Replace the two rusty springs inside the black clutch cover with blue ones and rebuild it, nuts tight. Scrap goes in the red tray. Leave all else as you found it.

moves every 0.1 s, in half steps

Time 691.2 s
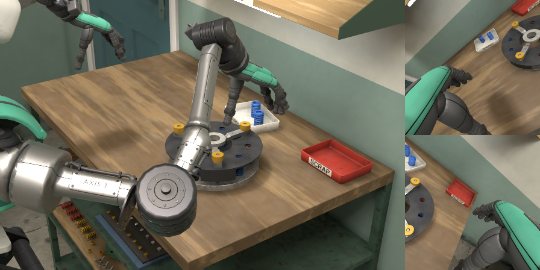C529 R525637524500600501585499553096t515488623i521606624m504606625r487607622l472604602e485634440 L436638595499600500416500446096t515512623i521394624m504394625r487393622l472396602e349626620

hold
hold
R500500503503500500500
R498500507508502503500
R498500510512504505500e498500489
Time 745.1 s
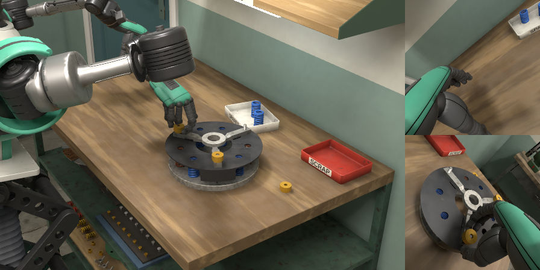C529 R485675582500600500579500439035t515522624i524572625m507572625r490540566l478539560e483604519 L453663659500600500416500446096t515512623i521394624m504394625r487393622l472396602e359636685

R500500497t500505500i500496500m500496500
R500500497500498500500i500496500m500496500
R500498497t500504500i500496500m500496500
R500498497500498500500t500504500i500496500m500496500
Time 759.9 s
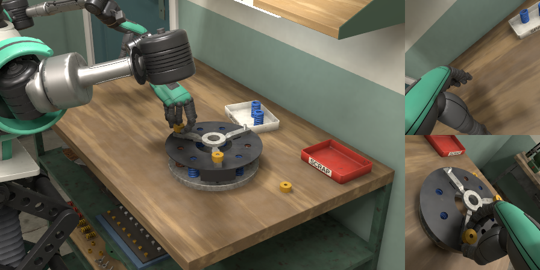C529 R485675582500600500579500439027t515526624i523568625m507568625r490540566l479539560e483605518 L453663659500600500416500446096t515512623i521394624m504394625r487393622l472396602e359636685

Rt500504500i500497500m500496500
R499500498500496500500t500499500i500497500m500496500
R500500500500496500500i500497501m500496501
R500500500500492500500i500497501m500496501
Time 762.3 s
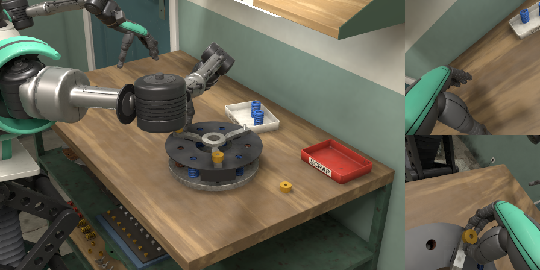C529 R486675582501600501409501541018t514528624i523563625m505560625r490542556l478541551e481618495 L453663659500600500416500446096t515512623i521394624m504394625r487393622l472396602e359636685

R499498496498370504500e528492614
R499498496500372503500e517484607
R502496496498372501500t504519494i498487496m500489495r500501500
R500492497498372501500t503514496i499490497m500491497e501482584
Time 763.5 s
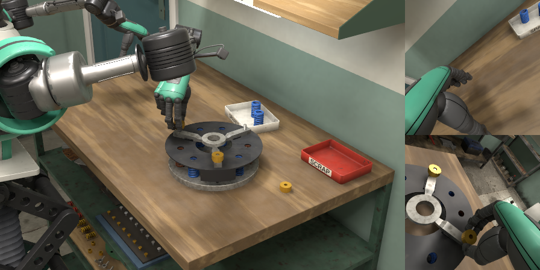C529 R485674582500600500466500406018t514527624i524562625m506559625r490543556l478542551e483607528 L453663659500600500416500446096t515512623i521394624m504394625r487393622l472396602e359636685

R500486500500506500500
R497474503502524499500
R488468508502548499500t503518495i498490497m500492497
R476474513502570499500t502515496i498491497m500494497e501496486
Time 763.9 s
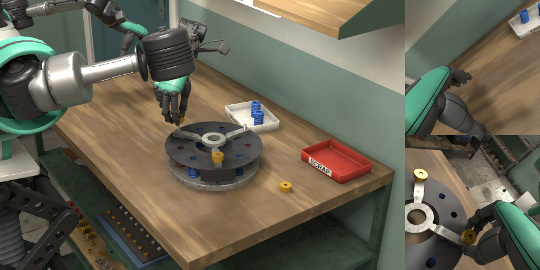C529 R484669582501600500446500416018t516527624i524562625m506559625r490543556l478542551e483607526 L453663659500600500416500446096t515512623i521394624m504394625r487393622l472396602e359636685

R465484517500584500500t502516496m500493497e501498480
R462492520500590500500t502518495i498489496m499492496e502500472
R462496520500590500500t502521494i498488496m499491496e501498459
R460502519500590500500t503522493e502504453
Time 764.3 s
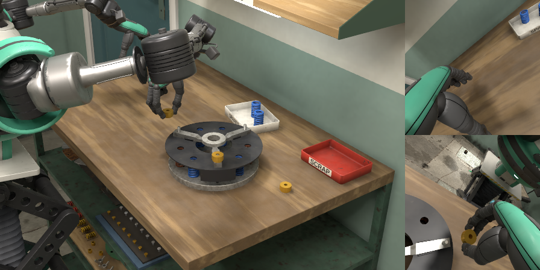C529 R477667587501600500408500461018t515527624i524562625m506559625r490543556l478542551e483606521 L453663659500600500416500446096t515512623i521394624m504394625r487393622l472396602e359636685

R459508517500590500500m500491496e501506443
R463512519502592499500i497488496e499504435
R466522516502592499500e495506430
R471530512502592499500e492508427
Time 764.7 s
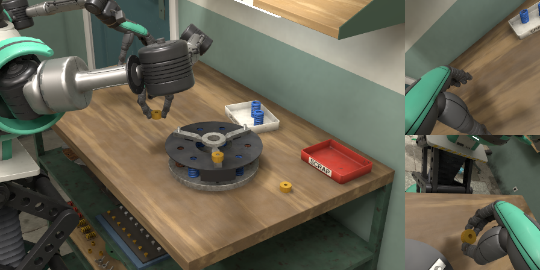C529 R470671590501600499403501523018t516527624i523562625m506559625r490543556l478542551e483607510 L453663659500600500416500446096t515512623i521394624m504394625r487393622l472396602e359636685

R477536510503590500500e488506428 Le500496500
R482540507503590500500e483502432
R486542505502590499500e482504434
R490542504502592499500e483518438
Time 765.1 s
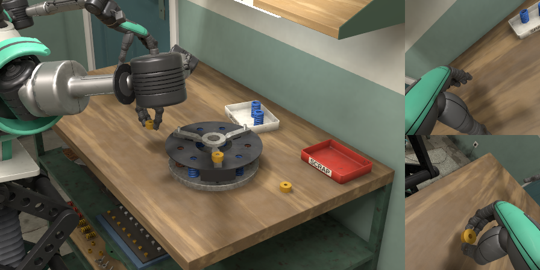C529 R467679592501600499434501575018t516527624i523562625m506559625r490543556l478542551e480608497 L453663659500600500416500446096t515512623i521394624m504394625r487393622l472396602e359636686

R491542502502590499500t501521493e487530445
R493540501502586499500e490526461
R493536501500580497500e493522474 Le500498500
R494536502500576497500e498536483 Le502506499
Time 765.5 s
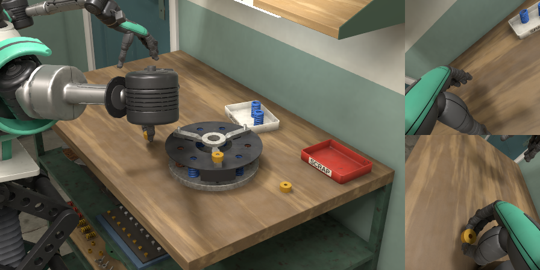C529 R466687592500600499487501599018t516528624i523562625m506559625r490543556l478542551e477612489 L453663659500600500416500446096t515512623i521394624m504394625r487393622l472396602e359636686

R496538501502576499500e499558487
R498538501502564499500e504550499
R500538500502536499500e505532506
R498532501502512499500
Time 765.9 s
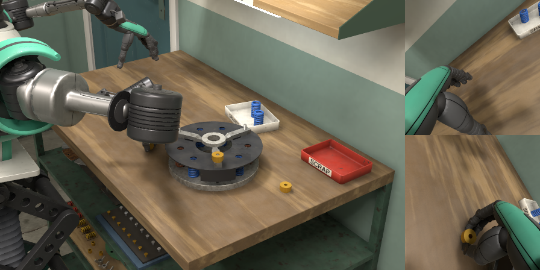C529 R466694592500600500521500598018t516528624i523562625m506559625r490543556l478542551e478621488 L453663659500600500416500446096t515512623i521394624m504394625r487393622l472396602e359637685

Rt500519495i498488496m500492497
R499506498t501522493m500492496
hold
hold
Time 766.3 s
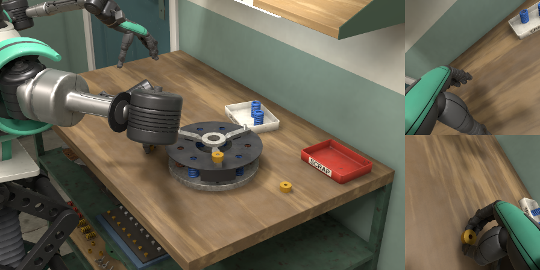C529 R466695592500600501522499598018t515527624i523561625m507558625r490543556l478542551e478622489 L453663659500600500416500446096t515512623i521394624m504394625r487393622l472396602e359637685

Rt501513497i499494498m499495498
R502504499t500501500i500499500m500499500
R502500499t500499500i500501500m500501500
R502498499t500499500i500502500m500502500
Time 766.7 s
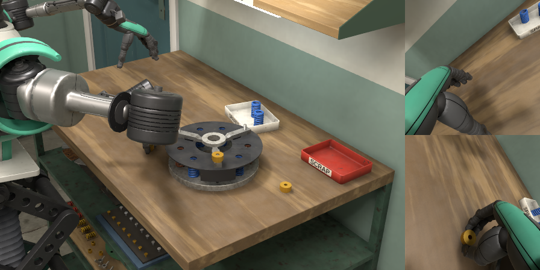C529 R466695592500600500522500598021t514524624i523562625m506560625r490543556l478542551e478622489 L453663659500600500416500446096t515512623i521394624m504394625r487393622l472396602e359637685

R499492498t500499500i500503500m500502500
R500482500500502500500t500498500i500503500m500503500
R500464500500518500500t500493500i500508500m500511500r500499502l500499501
R503446500499538498500t501489500i500513500m500516500r500500504l501498505
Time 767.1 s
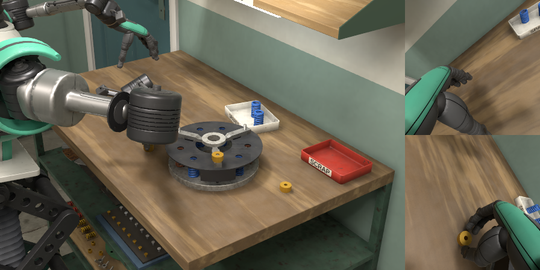C529 R466690592500600500529500596032t514520624i523568625m506567625r490542557l478541551e478621488 L453663659500600500416500446096t515512623i521394624m504394625r487393622l472396602e359637685

R514432507499560498500t501492500i500512500m500514500r500499504l500499504
R527428513499576498500t500497500r500498506l500500505
R535428507499584498500r500498505l500499504e518464551
R533432490499586498500r500500503l501499504e512460548
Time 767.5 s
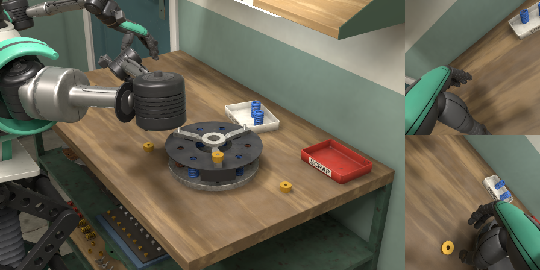C529 R471676593500600500573500568048t515515624i523578625m506578625r490540564l478539557e480617494 L453663659500600500416500446096t515512623i521394624m504394625r487393622l472396602e359637685

R532440467499588498500r500500502e506466534
R532452448499588498500r500500502e503476519
R533466434499586498500l500500501e500484506
R536474429499586498500e497488503
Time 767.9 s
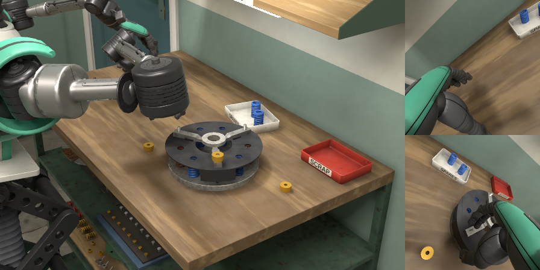C529 R477667583500600501599500515048t515515624i523578625m506578625r490541566l478539559e481611498 L453663659500600500416500446096t515512623i521394624m504394625r487393622l472396602e359637685

R543486431497586500500e498494504
R550492438497588500500e501494510
R552500441497588500500e499478511 Le498502501
R555500444496586498500e494456511
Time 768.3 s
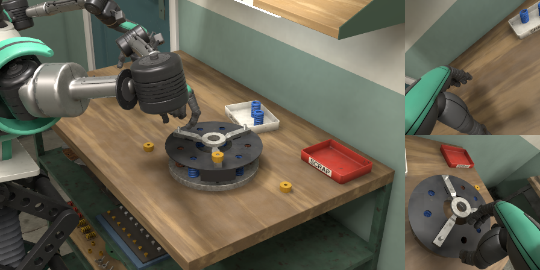C529 R487666570500600501590500456048t515515624i523578625m506578625r490541566l478539560e480609498 L453663659500600500416500446096t515512623i521394624m504394625r487393622l472396602e359637685

R555498444497586500500e488444511
R555498444497588500500e492464507
R554500443497588500500e497488500
R555500444497586500500e497488503
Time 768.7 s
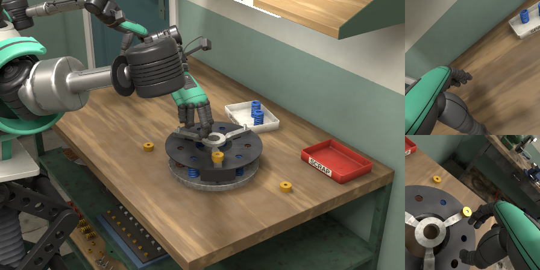C529 R498666559500600500549500413048t515515624i523578625m506578625r490541566l478539560e479602499 L453663659500600500416500446096t515512623i521394624m504394625r487393622l472396602e359636685

R553500446499586498500e498494501
R550500448499582498500e500504497
R543508455499572498500e503512497
R534514465499556498500
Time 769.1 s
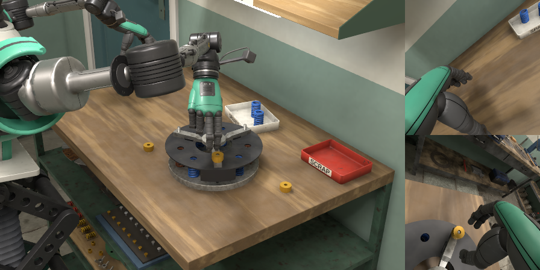C529 R507667549500600500497500400048t515515624i523578625m506578625r490541566l478539560e479603498 L453663659500600500416500446096t515512623i521394624m504394625r487393622l472396602e359637685

R520510480499532498500
hold
R499500498500502500500
hold
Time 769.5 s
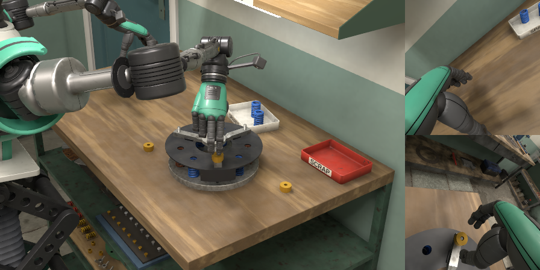C529 R509668547500600500487500401048t515515624i523578625m506578625r490541566l478539560e479604498 L453663659500600500416500446096t515512623i521394624m504394625r487393622l472396602e359636685

hold
R500510500t500505500i500495500m500495500
R502522499
R502530499t500505500
